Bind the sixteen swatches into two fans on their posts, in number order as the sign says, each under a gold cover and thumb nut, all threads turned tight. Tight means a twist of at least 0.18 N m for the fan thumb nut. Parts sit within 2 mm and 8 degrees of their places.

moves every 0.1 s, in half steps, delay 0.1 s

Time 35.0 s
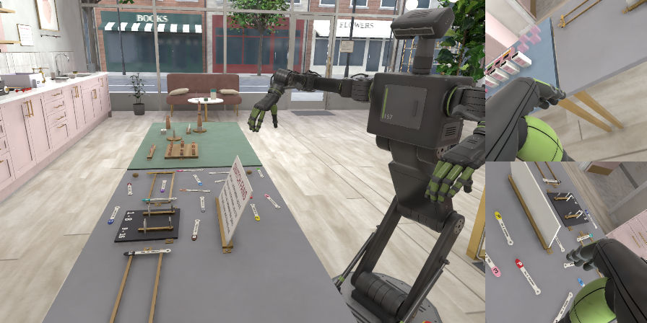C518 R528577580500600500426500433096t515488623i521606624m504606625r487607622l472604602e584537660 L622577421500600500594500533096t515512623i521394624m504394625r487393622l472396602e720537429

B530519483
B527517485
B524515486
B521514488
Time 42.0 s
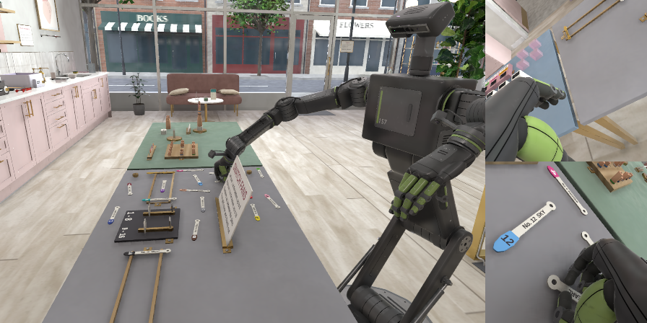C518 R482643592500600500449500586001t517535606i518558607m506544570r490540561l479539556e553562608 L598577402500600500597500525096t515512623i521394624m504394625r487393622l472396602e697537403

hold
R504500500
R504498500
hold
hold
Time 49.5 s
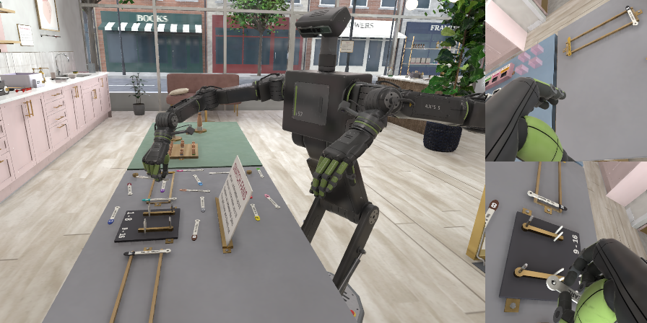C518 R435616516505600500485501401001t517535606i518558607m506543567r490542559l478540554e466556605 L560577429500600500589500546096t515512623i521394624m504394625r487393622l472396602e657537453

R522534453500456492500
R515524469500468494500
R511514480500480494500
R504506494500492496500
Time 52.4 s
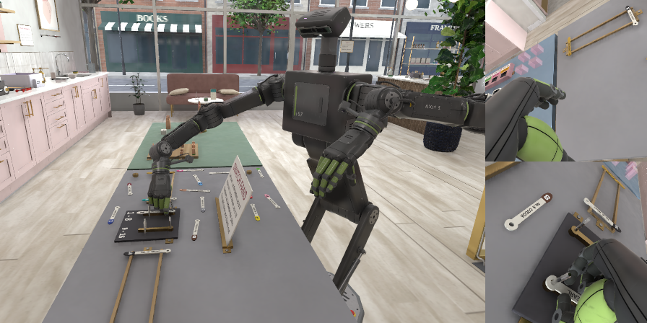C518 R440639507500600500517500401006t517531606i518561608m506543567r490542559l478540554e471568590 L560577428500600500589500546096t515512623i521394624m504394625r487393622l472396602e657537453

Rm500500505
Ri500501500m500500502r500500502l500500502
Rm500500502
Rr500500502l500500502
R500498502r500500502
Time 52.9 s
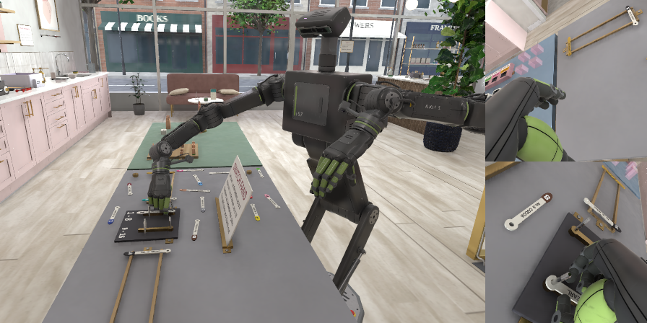C518 R440639507500600500517500401008t517531606i518564608m506543573r490541563l478540558e471568590 L560577428500600500589500546096t515512623i521394624m504394625r487393622l472396602e657537453

hold
R500496502r500500502l501499501
R500490502m500500501r500499501
R500480502r500499501
R502466504l500500501
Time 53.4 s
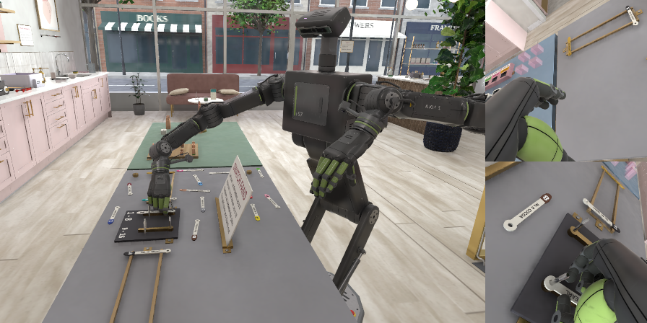C518 R439637506500600500517500401008t517531606i518564608m506543574r490541565l479539559e471567590 L560577428500600500589500546096t515512623i521394624m504394625r487393622l472396602e657537453

R502454504
R502446506
R505444514500502500500
R513456528500504500500e486468544
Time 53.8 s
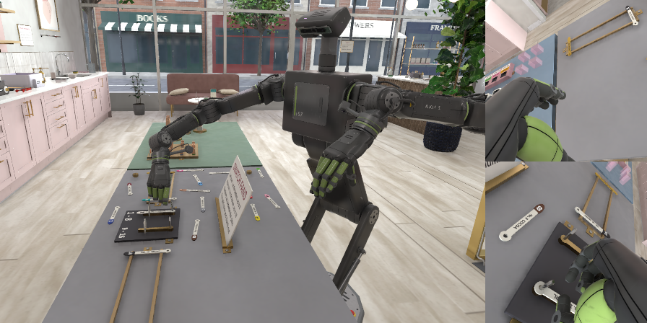C518 R440626508500600500516500401008t517531606i518564608m506543574r490540566l479539560e468562595 L560577428500600500589500546096t515512623i521394624m504394625r487393622l472396602e657537453

R520474549500506500500e490476564
R529492569500508500500e497488584
R537506583500508500500e504492596
R541512592498510500500e510492598
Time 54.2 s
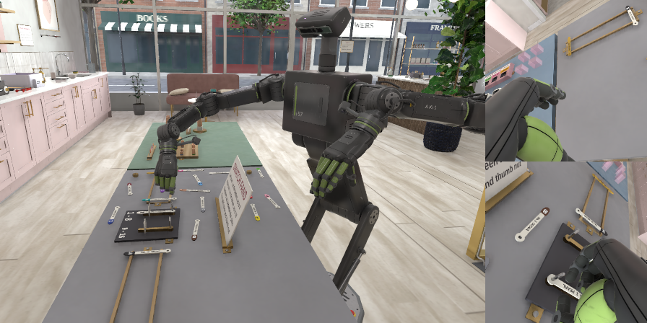C518 R446624521499600500511500401008t517531606i518564608m506543574r490540566l479539560e467558613 L560577429500600500589500546096t515512623i521394624m504394625r487393622l472396602e657537453

R541516594498510498500e516488597
R543518594500510498500
R543518594500510498500
R543516592500510500500
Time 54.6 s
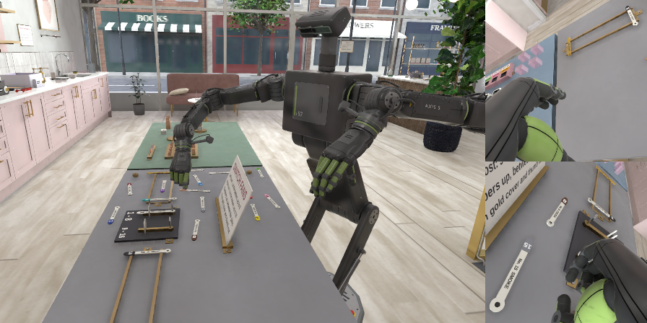C518 R455628541500600500503500400008t517531606i518564608m506543574r490540566l479539560e471555633 L560577429500600500589500546096t515512623i521394624m504394625r487393622l472396602e657537453

R541516592500510500500
R537514581500508498500
R533514571502508498500
R524508551502506500500
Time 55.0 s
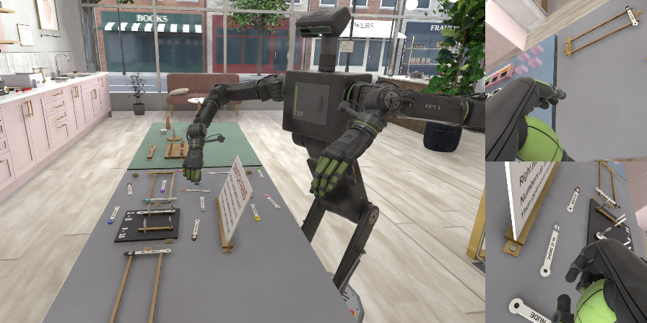C518 R462631558500600500496500400008t517531606i518564608m506543574r490540566l479539560e479551648 L560577429500600500589500546096t515512623i521394624m504394625r487393622l472396602e657537453

R515504531500504500500
R507502514
hold
hold
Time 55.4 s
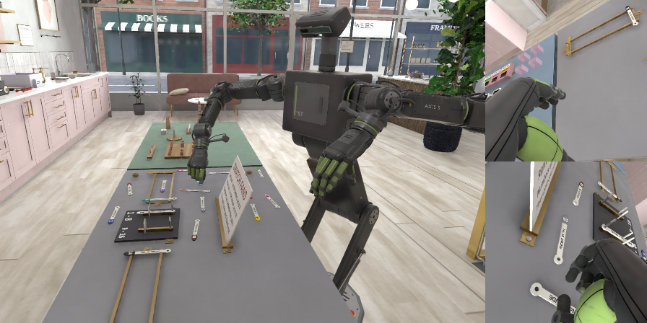C518 R464632563500600500494500400008t517531606i518564608m506543574r490540566l479539560e481550651 L560577429500600500589500546096t515512623i521394624m504394625r487393622l472396602e657537453

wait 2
R502506502
R502518502
R504534500
R504542500
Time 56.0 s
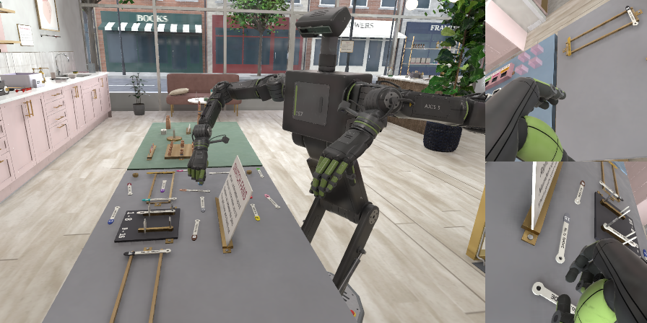C518 R464635562500600500494500400008t517531606i518564608m506543574r490540566l479539560e480551650 L560577429500600500589500546096t515512623i521394624m504394625r487393622l472396602e657537453

R504538502
R502530502
R502518502
R502510502
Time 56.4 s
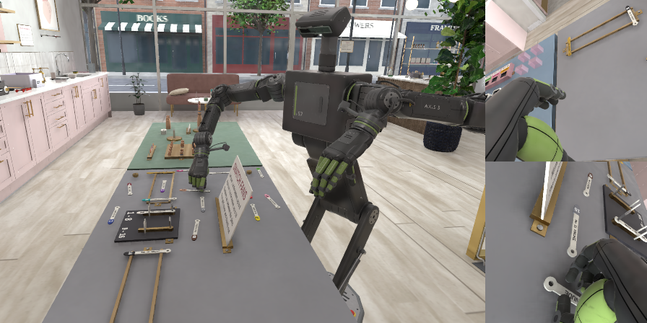C518 R465643562500600500494500400008t517531606i518564608m506543574r490540566l479539560e479554648 L560577429500600500589500546096t515512623i521394624m504394625r487393622l472396602e657537453

hold
hold
Rt500505501i500496501
hold
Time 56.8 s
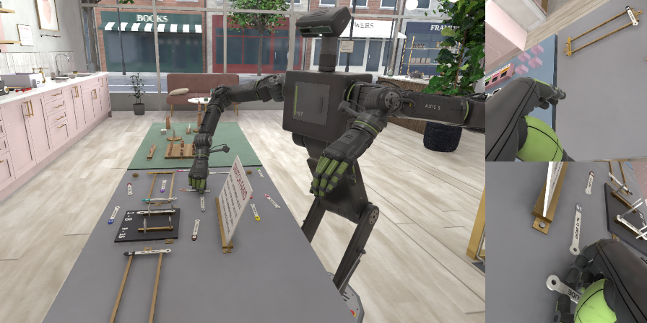C518 R465643562500600500494500400006t517532606i518563607m506543574r490540566l479539560e479554648 L560577429500600500589500546096t515512623i521394624m504394625r487393622l472396602e657537453

Rt500504500i500496500
Ri500495500
hold
Rt500497500i500500501
Rt500500499i500499499m500500498r500500499l500500498
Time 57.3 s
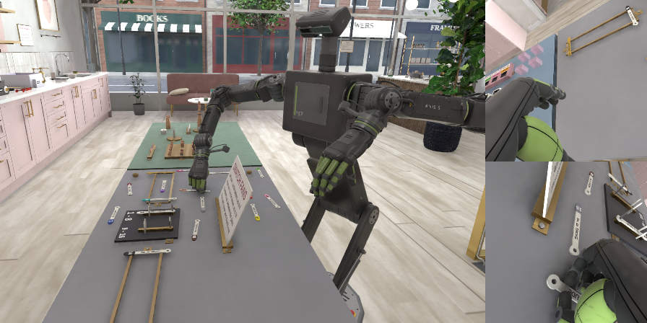C518 R465643562500600500494500400001t517535606i518558608m507543574r490540566l479539560e479554648 L560577429500600500589500547096t515512623i521394624m504394625r487393622l472396602e657537453

Ri500499499m500500497r500500497
Rt501503499i501497499m500500497l501500497
Rm500500497r500500497
Rm500500497r500500497l501500498
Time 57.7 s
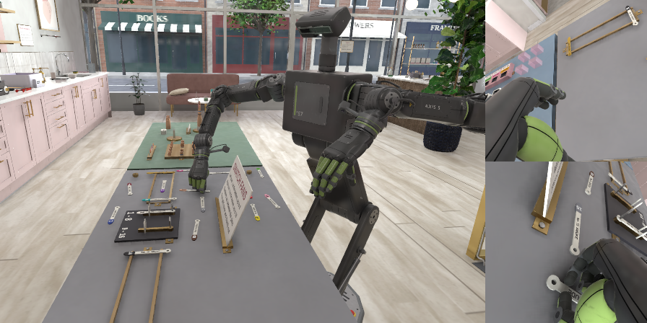C518 R465643562500600500494500400001t517534606i519558607m507543571r490540563l479540557e479554648 L560577429500600500589500546096t515512623i521394624m504394625r487393622l472396602e657537453

Rm500500497l500500498
Rm500500497r499501498l500500498
Rm500501498l500501498
R502498502
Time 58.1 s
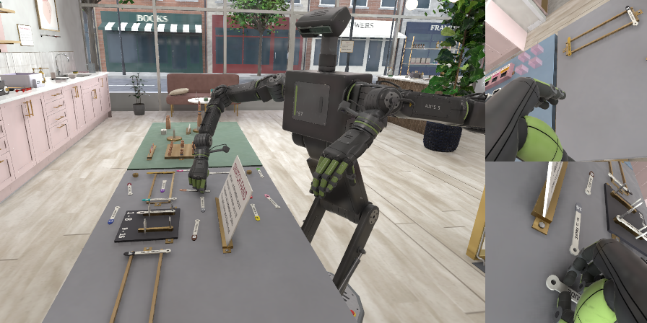C518 R465643562500600500494500400001t518534606i519557607m507544567r490541560l479540554e479554648 L560577429500600500589500546096t515512623i521394624m504394625r487393622l472396602e657537453

R502492502
R502482502
R500470500
R496456494t500503499
